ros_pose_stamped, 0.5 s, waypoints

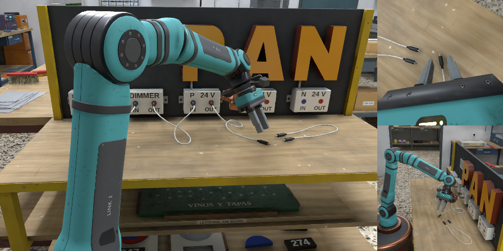R 329 -605 59, -46 -26 -85, -49 87 0, 32. Camera -458 -14 440, 86 -36 -37, -38 -92 1
pose: {position: {x: 0.3289, y: -0.6047, z: 0.0592}, orientation: {x: 0.244, y: -0.929, z: 0.070, w: 0.268}}
gripper: {position: 0.0315}

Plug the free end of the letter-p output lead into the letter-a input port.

pose: {position: {x: 0.3285, y: -0.6065, z: 0.0164}, orientation: {x: 0.237, y: -0.931, z: 0.068, w: 0.268}}
